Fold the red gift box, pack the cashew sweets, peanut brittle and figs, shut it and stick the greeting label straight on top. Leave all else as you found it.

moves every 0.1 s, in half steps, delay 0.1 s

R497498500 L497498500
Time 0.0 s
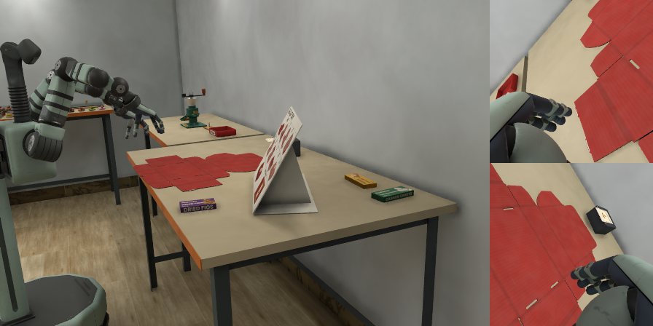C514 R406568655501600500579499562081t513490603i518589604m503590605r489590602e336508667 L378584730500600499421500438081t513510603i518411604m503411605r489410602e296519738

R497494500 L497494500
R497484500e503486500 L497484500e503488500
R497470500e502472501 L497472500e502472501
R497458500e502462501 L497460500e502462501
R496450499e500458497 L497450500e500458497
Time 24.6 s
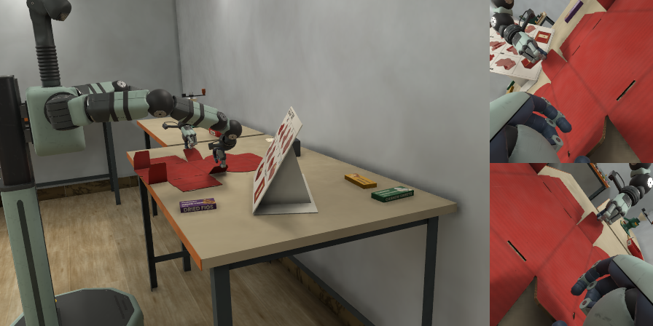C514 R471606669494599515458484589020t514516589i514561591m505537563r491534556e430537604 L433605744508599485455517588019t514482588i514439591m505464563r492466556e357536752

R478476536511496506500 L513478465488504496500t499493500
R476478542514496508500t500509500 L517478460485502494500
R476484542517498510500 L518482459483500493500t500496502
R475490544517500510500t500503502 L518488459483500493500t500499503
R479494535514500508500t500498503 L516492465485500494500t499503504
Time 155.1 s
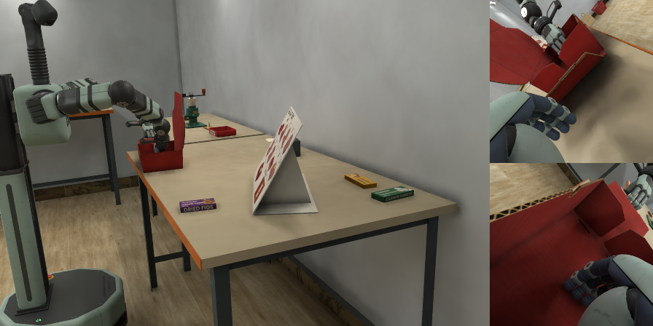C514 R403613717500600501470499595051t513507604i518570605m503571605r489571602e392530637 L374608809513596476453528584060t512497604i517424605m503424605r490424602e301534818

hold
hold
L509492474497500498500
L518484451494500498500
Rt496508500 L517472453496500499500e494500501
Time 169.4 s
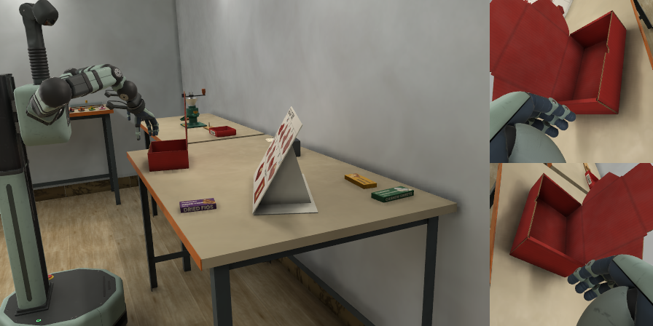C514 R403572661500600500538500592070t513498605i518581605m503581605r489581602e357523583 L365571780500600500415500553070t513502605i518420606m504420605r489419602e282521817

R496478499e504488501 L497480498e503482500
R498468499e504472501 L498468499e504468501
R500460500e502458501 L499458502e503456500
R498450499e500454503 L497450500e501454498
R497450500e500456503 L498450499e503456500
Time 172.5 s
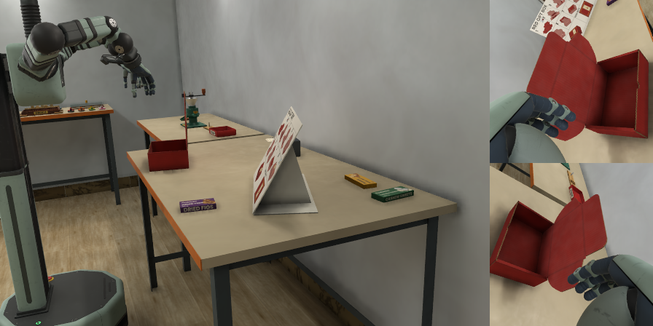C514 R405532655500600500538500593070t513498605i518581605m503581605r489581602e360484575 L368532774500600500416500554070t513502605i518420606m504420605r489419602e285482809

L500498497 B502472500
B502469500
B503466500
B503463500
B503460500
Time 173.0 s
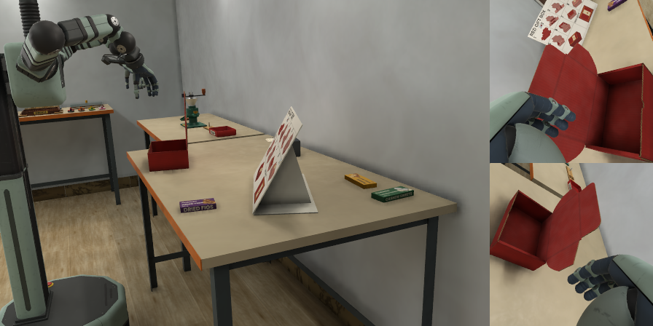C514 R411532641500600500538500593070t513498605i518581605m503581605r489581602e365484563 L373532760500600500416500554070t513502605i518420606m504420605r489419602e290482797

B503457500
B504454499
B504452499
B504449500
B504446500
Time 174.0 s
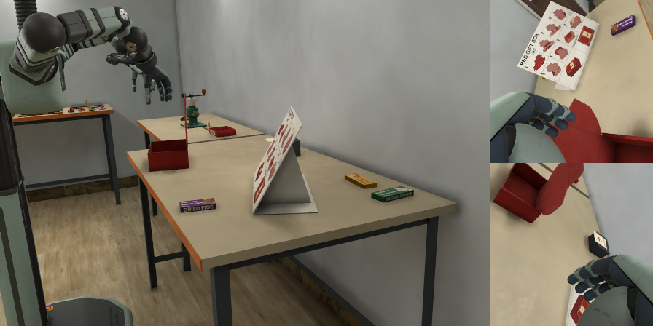C514 R432532589500600500538500592070t513498605i518581605m503581605r489581602e386484511 L394532708500600500416500554070t513502605i518420606m504420605r489419602e311482745

B505435500
B505433499
B505433499
B506431500
B506431500
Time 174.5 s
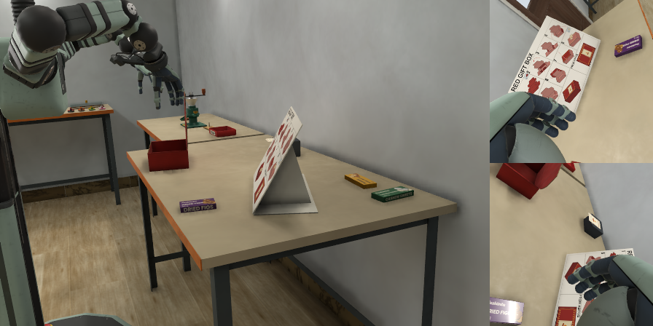C514 R445532555500600500538500592070t513498605i518581605m503581605r489581602e399484477 L408532674500600500416500554070t513502605i518420606m504420605r489419602e325482711

B506430500
B505431500
B505430500
B505431500
B506431500
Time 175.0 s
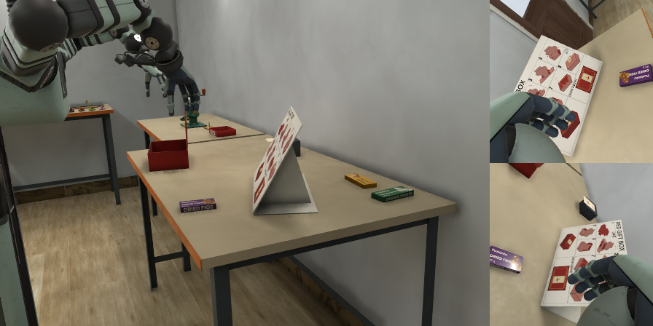C514 R460532520500600500538500592070t513498605i518581605m503581605r489581602e414484441 L423532639500600500416500554070t513502605i518420606m504420605r489419602e339482676

B506431499
B505432499
B505433500
B505434500
B505435500
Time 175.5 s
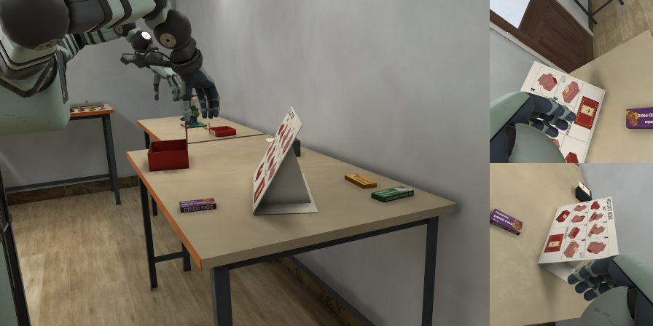C514 R476532481500600500538500592070t513498605i518581605m503581605r489581602e431484399 L438532600500600500416500554070t513502605i518420606m504420605r489419602e356482634

B505436500
B505438500
B505440500
B505442500
B505444500
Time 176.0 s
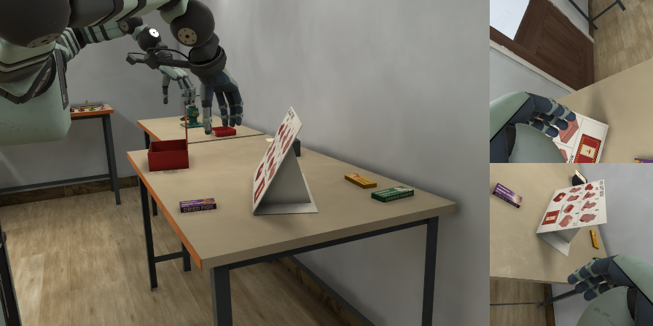C514 R487532452500600500538500592070t513498605i518581605m503581605r489581602e441484374 L450532571500600500416500554070t513502605i518420606m504420605r489419602e366482608

B504446499
B504449499
B504451500
B504455500
B503458500
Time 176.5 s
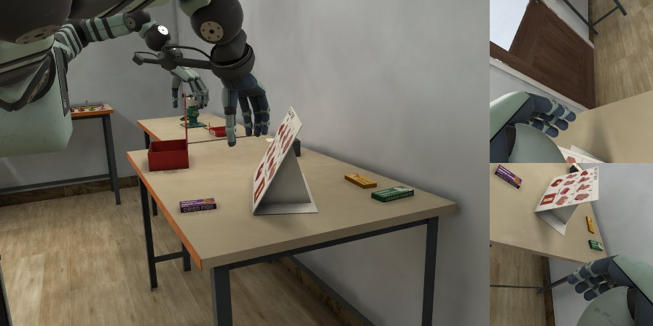C514 R498532424500600500538500592070t513498605i518581605m503581605r489581602e452484347 L461532543500600500416500554070t513502605i518420606m504420605r489419602e378482581

B503460500
R496498502500500500500 B503463500
B503466500
B502469500
B502473500
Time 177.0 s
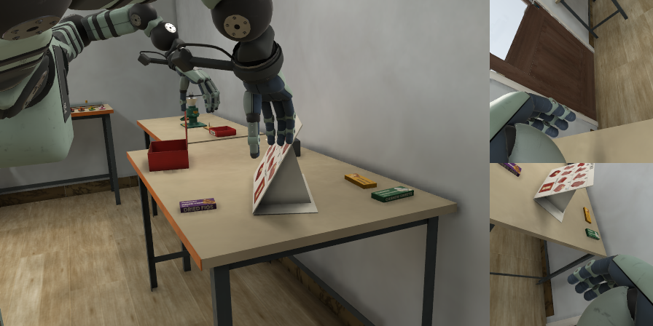C514 R507532403500600500538500592070t513498605i518581605m503581605r489581602e461484323 L470532522500600500416500554070t513502605i518420606m504420605r489419602e387482558

B502477500
B502480500
B501483500
B501487500
B501491500
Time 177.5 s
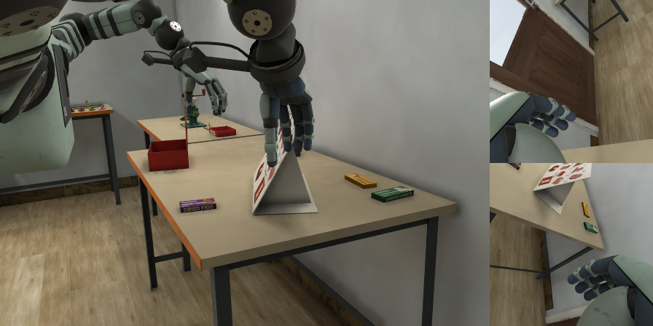C514 R511532393500600500538500592070t513498605i518581605m503581605r489581602e464484315 L474532512500600500416500554070t513502605i518420606m504420605r489419602e390482549

B500495500
hold
hold
hold
hold
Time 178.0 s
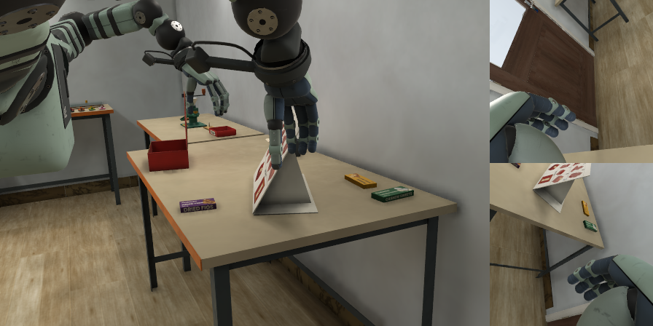C514 R512532390500600500538500592070t513498605i518581605m503581605r489581602e465484312 L475532509500600500416500554070t513502605i518420606m504420605r489419602e391482547

hold
hold
hold
hold
hold
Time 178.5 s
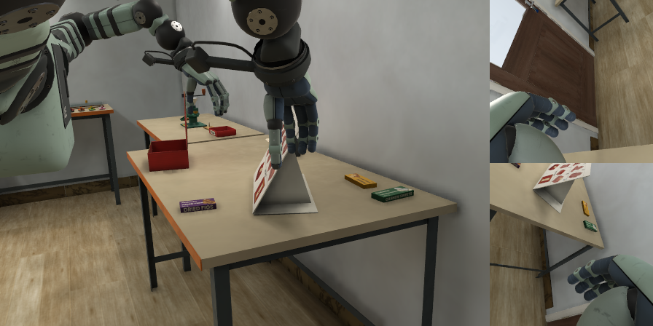C514 R512532390500600500538500592070t513498605i518581605m503581605r489581602e465484312 L475532509500600500416500554070t513502605i518420606m504420605r489419602e391482547

B501499502
B504495507
B508491515
B511486523
B515482530
B519477537
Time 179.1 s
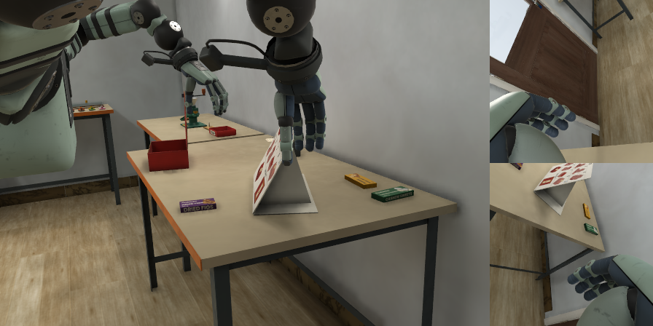C514 R516532393500600500535500594070t513498605i518581605m503581605r489581602e474484313 L474532511500600500414500550070t513502605i518420606m504420605r489419602e390481544

B523474544
B526470550
B529467557
B532464562
B535461567
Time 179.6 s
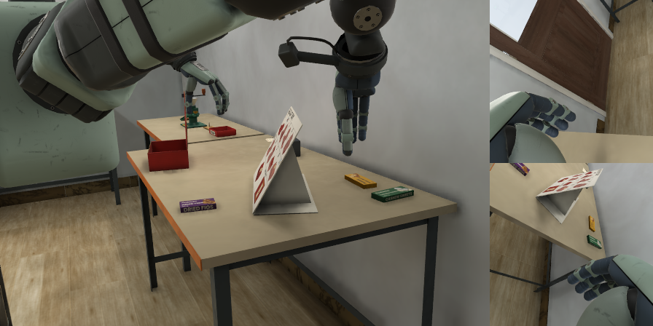C514 R537532405500600500518500598070t513498605i518581605m503581605r489581602e508484319 L475532513500600500406500535070t513502605i518420606m504420605r489419602e386481532

B537459570
B539457574
B541456576
B543454579
B544453581
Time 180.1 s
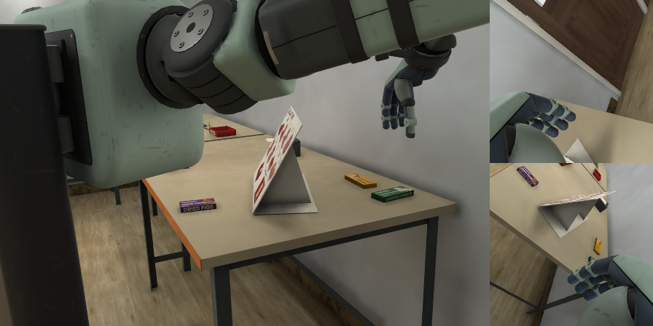C514 R563532430500600500490500600070t513498605i518581605m503581605r489581602e559484340 L474532517500600500400500508070t513502605i518420606m504420605r489419602e383481511

B544453582
B544453583
B543453582
B543454581
B542455579
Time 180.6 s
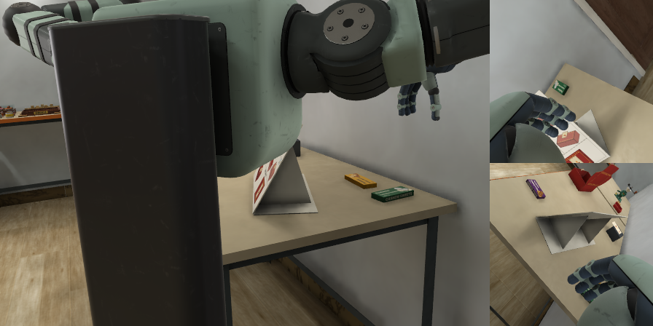C514 R585532471500600500457500590070t513498605i518581605m503581605r489581602e616484389 L472532523500600500404500473070t513502605i518420606m504420605r489419602e389482484

B540456576
B539457573
B537460569
B534462565
B531465560
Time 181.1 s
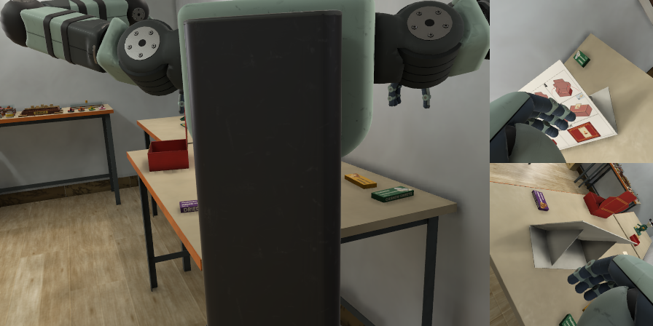C514 R592532505500600500435500576070t513498605i518581605m503581605r489581602e640484428 L469532526500600500414500450070t513502605i518420606m504420605r489419602e397482469

B528468554
B525472548
B521475542
B517479535
B514483528
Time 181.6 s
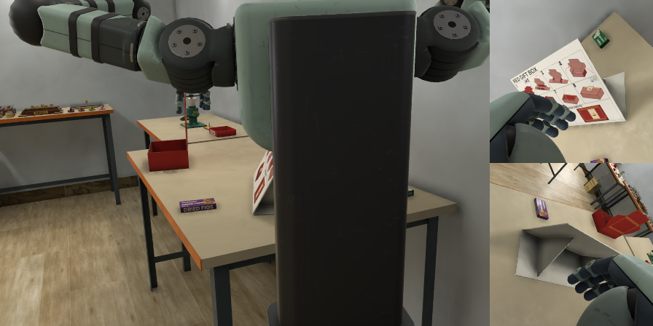C514 R591532532500600500421500562070t513498605i518581605m503581605r489581602e653484466 L466532528500600500425500433070t513502605i518420606m504420605r489419602e407482457

B511488520
B506493513
B502497506
hold
hold
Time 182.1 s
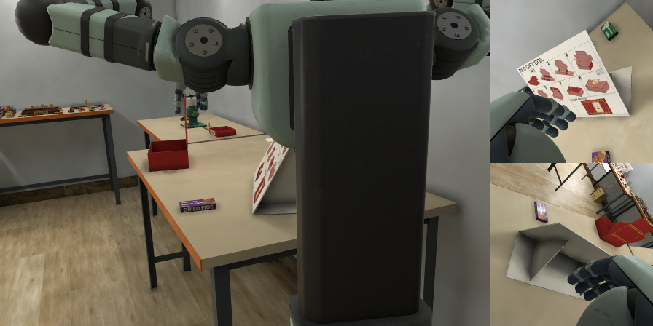C514 R589532541500600500417500556070t513498605i518581605m503581605r489581602e656485479 L465532528500600500430500428070t513502605i518420606m504420605r489419602e411482454

hold
hold
R515530526500508500500t500498500i500502500m500502500r500502500
R528560550500514500500t500495499i500505500m500505500r500506500
R533572557500516500500t500492499i500505500m500508500r500509500
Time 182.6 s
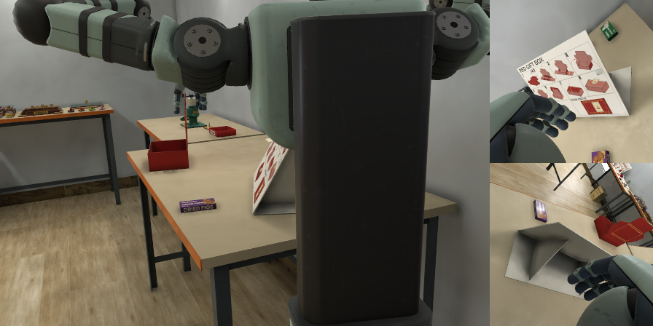C514 R590534542500600500419500558071t513498605i518581605m503581605r489581602e655485480 L464532528500600500430500428070t513502605i518420606m504420605r489419602e411481454

R533572557500516500500i500505500m501507500r500506500
R531572555500516500500i500504499r500504500
R530572554503518500500m500502500
R528572553503518500500
R529574551500516500500
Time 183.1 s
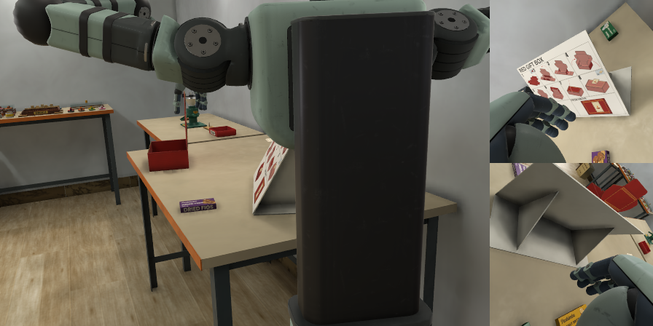C514 R598555559500600500429500570081t513490603i518588605m504589605r489590602e653487487 L465532528500600500430500428070t513502605i518420606m504420605r489419602e411482454

R528576550500516500500
R526578549502518501500
R527580547503518500500
R527580545501516498500e474542543
R522582541500516500500e467546545
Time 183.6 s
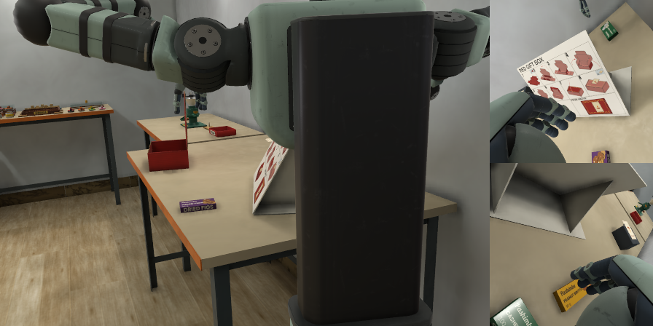C514 R606576574500600500441500581081t513490603i518589604m503590605r489590602e646493499 L465532528500600500430500428070t513502605i518420606m504420605r489419602e411482454

R521586535500516500500e465550544
R516588529503518500500 L500498497
R510584520503516500500
R507552508500510500500
hold
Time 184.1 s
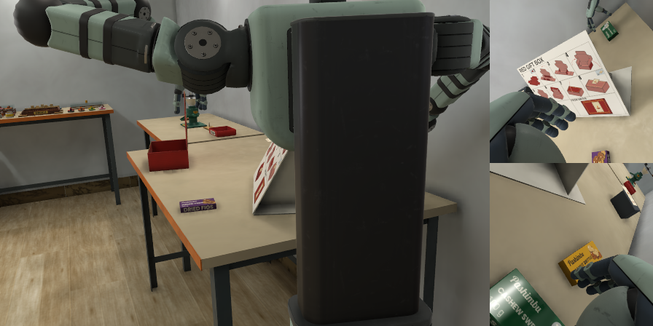C514 R611600583500600500454500589081t513490603i518589604m503590605r489590602e638507509 L465532528500600500430500429070t513502605i518420606m504420605r489419602e411482454

R500498497
hold
hold
hold
R500498497 L500500497
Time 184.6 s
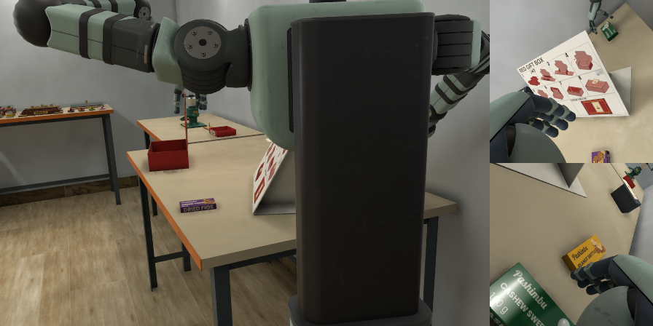C514 R611602584500600500455500589081t513490603i518589604m503590605r489590603e637508510 L464532528500600500430500428070t513502605i518420606m504420605r489419602e411482454

R502496497
hold
hold
L500498497
hold
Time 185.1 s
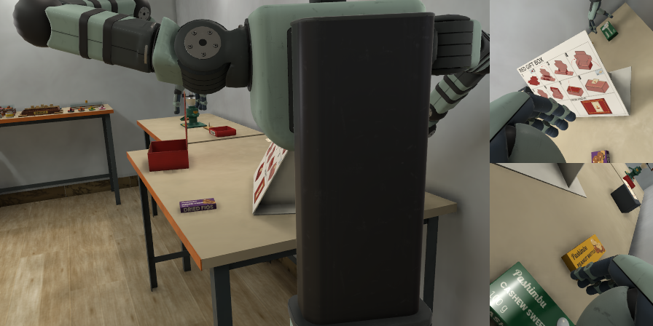C514 R611602583500600500455500589081t513490603i518589604m503590605r489590603e637508510 L464532528500600500430500428070t513502605i518420606m504420605r489419602e411482454

R500512500t500508501i500497501m500496500r500496500
R499536504500502500500t500509501i500495501m500495500r500495500
R501552506t500508501i500495501m500495500
R500550503t500506500i500497500m500495500r500496500
R501534498t500506500i500501499m500495500r500496500
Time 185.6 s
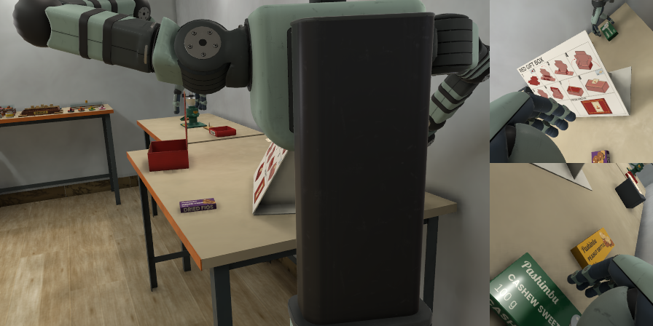C514 R611612585500600499456501590070t513499604i518580607m503584605r489585603e632515512 L464532528500600500430500428070t513502605i518420606m504420605r489419602e411482454

R500514497t500505500m500495500r500496500
Rt500506500i500503498m500495500r500496500
Rt500501500i500503498m500495500r500496500
Ri500507498m500495500r500496500
Ri500508498m500495500r500496500
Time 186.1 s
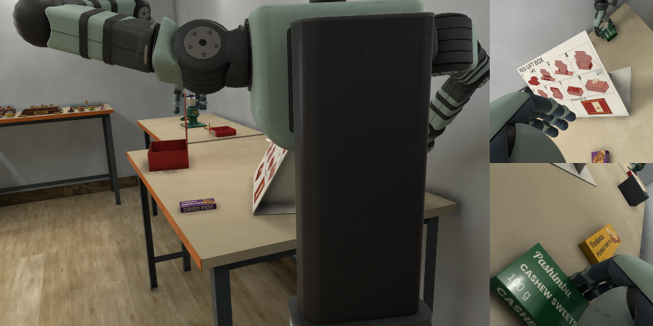C514 R611613585500600500456500590061t513504604i517579607m503577605r489579603e632517512 L464531528500600500430500428070t513502605i518420606m504420605r489419602e411482454

Rt500499500m500495500r500496500
Rm500495500r500496500
Rm500495500r500496500
Rm500495500r500496500
Rt500504500i500499500m500499500r500501500
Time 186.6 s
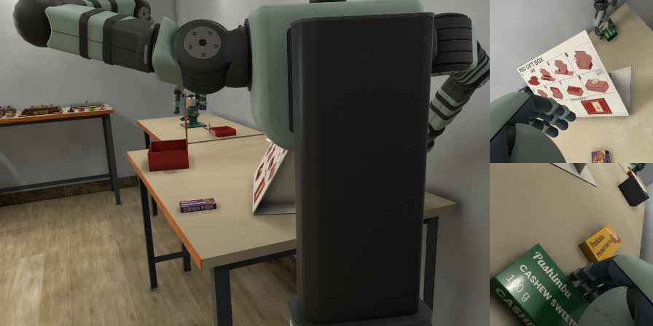C514 R611613585500600499456500590063t513503604i517587605m503571605r489573602e632517512 L464532528500600500430500428070t513502605i518420606m504420605r489419602e411482454

Rt500509500i500496501m500499500
Rt500515500i500493502m500498500
hold
Ri500494501m500493499r500499500
Rm500491498r500498500
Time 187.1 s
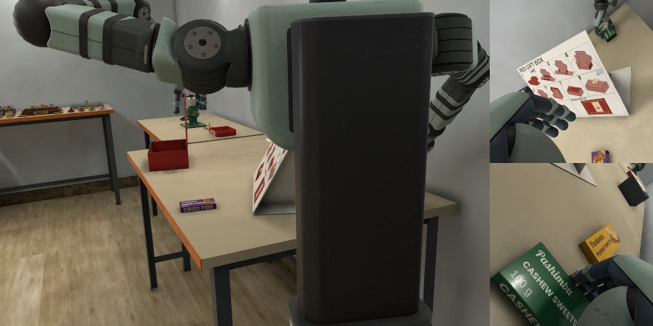C514 R611613585500600500456500590054t513509605i517579607m503573606r489574602e632517512 L464532528500600500430500428070t513502605i518420606m504420605r489419602e411482454

Rt499508499
Rt499510499m501490498
R499478494500498500500m501490499r500499500
R496434489500490500500
R492398484502484501500e539430477
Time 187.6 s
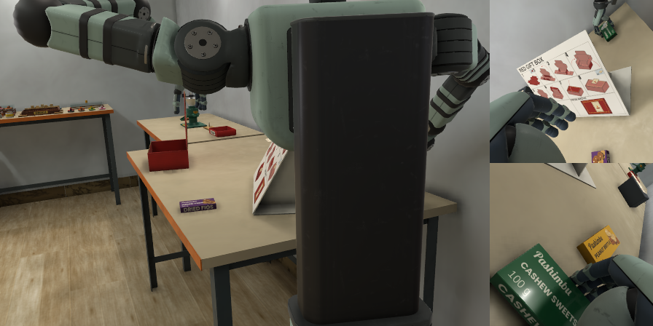C514 R611610584500600499455501589053t513509605i517577607m503572605r489573602e632515512 L464532528500600500430500428070t513502605i518420606m504420605r489419602e411482454

R486390472502484501500e544430468
R482394464500484500500e540434462
R478398459498482499500e532442464
R476400455500482500500e530448460
R474402451500482500500e532460454
